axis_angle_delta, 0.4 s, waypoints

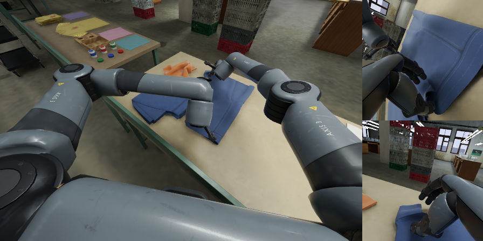R 861 -66 843, 47 33 -82, 84 -45 30, 49, tips 17 14 123, 27 80 124, 6 80 124, -16 81 121. L 464 5 849, 21 37 -90, -86 51 0, 50, tips 17 -14 124, 27 -80 125, 6 -80 124, -16 -81 121. Base. Head 10 55. Camera 122 12 1303, 57 10 -82, 17 -99 0

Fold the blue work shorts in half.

right position: 1.0 0.6 -1.2; rotation: 0.20 -0.92 -0.35 1.1; gripper: 5.0; thumb: 0.0 0.0 0.0; index: 0.0 0.0 0.0; middle: 0.0 -0.1 0.0; ring: 0.0 -0.1 0.0
left position: 0.4 0.7 -1.8; rotation: -0.57 -0.80 -0.21 0.1; gripper: 5.0; thumb: 0.0 0.0 0.0; index: 0.0 0.0 0.0; middle: 0.0 0.0 0.0; ring: 0.0 0.0 0.0
base: 0.0 0.0 0.0
